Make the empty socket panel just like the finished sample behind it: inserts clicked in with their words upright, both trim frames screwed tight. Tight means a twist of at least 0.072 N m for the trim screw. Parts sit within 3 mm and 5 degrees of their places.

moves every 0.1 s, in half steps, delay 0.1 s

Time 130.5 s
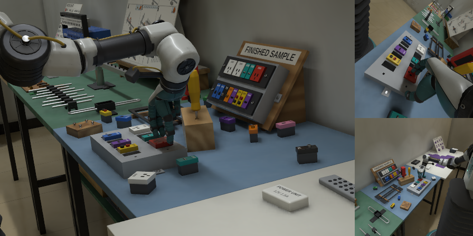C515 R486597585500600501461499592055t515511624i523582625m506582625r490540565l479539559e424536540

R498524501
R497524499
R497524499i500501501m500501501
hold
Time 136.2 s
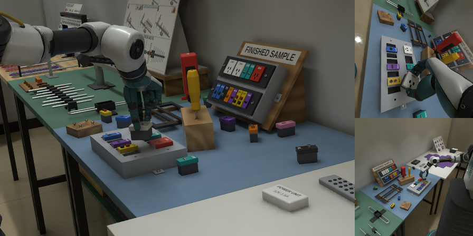C515 R472588591498600499532501595040t515520624i524575626m506575625r490542556l478541551e411529512

R500496577501570497500
R501498579501574497500
R499498580501574497500
R499502580499574498500
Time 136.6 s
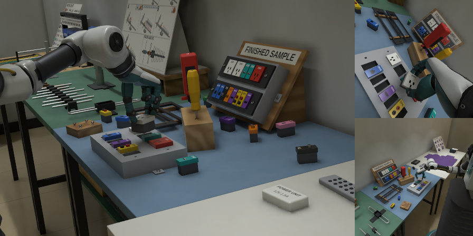C515 R473588604499600501569500572040t515520624i524575626m506575625r490542556l478541551e400548529

R498510567497560499500
R496520547497544499500
R497518525499524498500
hold
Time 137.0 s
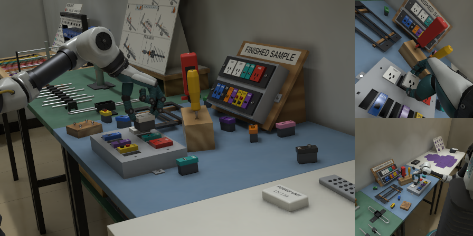C515 R472591616499600501592500540040t515520624i524575626m506575625r490542556l478541551e388561560

R498500501499502498500
hold
hold
R499508503
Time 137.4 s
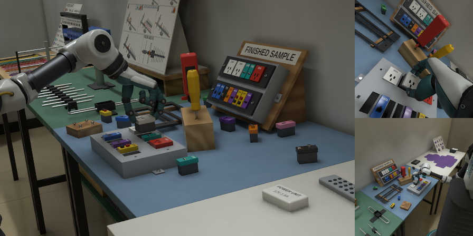C515 R472591616500600500592500539040t515520624i524575626m506575625r490542556l478541551e387561561

R499520503
R500522500
R500518500
R498524501500500500500
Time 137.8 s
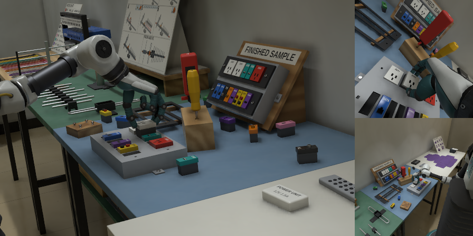C515 R473596616500600500592500540040t515520624i524575626m506575625r490542556l478541551e386561561

R497534502
R498526501
hold
R498498501
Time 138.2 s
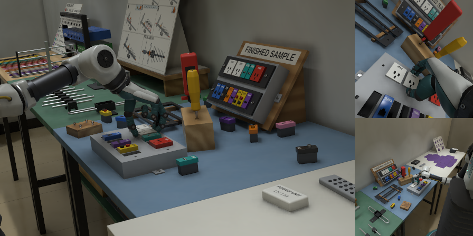C515 R473601616500600500592500540040t515520624i524575626m506575625r490542556l478541551e385562561

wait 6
R498500501t501509499i499496499m500496499
Rt500499500i500499500m500499500
R498498501t500498500i500502500m500502500
R498494501t500496500i500504500m500504500
R498480501t500493500i500508500m500508500r500499502l500499502
R496466500i500506500m500505500r500499506l501498503
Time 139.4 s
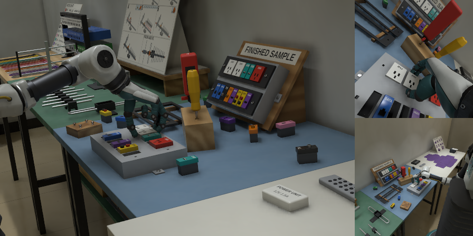C515 R473600616499600500592500539047t515516624i524578625m507578625r490542556l478541551e386562561

R482472494t500497500i500503500r500500505l500499505
R468486486r500500503
R460498484i500499500r500500502l500500502
R461502486r500500502l501500502
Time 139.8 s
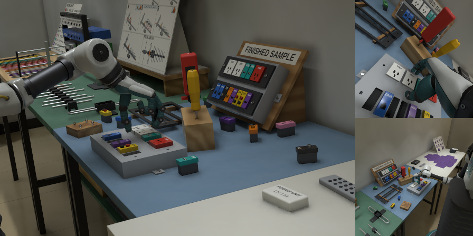C515 R469596615500600500592500540056t514512624i524583626m507582625r490541562l478540556e382562558

R473508490r500500502
R489514497r500500502l500500502
R498522501r500500502l500500502
R499528503
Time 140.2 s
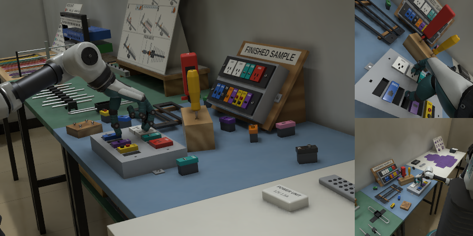C515 R465598613500600501592499540054t514512624i524581625m506581625r490541564l478539558e379563556

R497528499i500502500r500499501
Rr500499501
Ri500503501m500503502
R497526499i500504501m500503502
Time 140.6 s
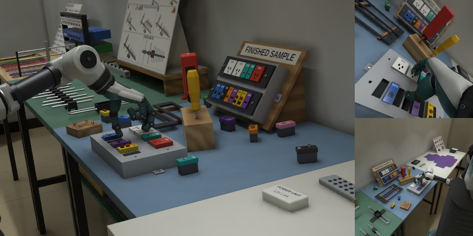C515 R465599613503600502592497540053t514512624i524580625m506580624r490540566l478539559e378563556

Rm500504502
R495512499i500506501m500506502
R495486499i500507501
R497466499m501506502
